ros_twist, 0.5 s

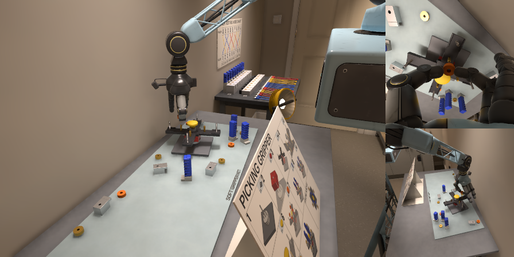R 644 -231 141, 1 1 -100, 60 -80 0, 19, tips 0 -24 158, 30 101 173, 0 18 159, -30 111 168. Camera 173 515 505, 44 -79 -43, -88 -47 -4

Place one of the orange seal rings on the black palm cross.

twist: {linear: {x: 0.000, y: 0.000, z: -0.047}, angular: {x: 0.01, y: 0.01, z: 0.01}}
gripper: {position: 0.004}
thumb: {thumb_x: 0.000, thumb_y: 0.000, thumb_z: 0.000}
index: {index_x: 0.000, index_y: 0.000, index_z: 0.000}
middle: {middle_x: 0.000, middle_y: 0.000, middle_z: 0.000}
ring: {ring_x: 0.000, ring_y: 0.000, ring_z: 0.000}
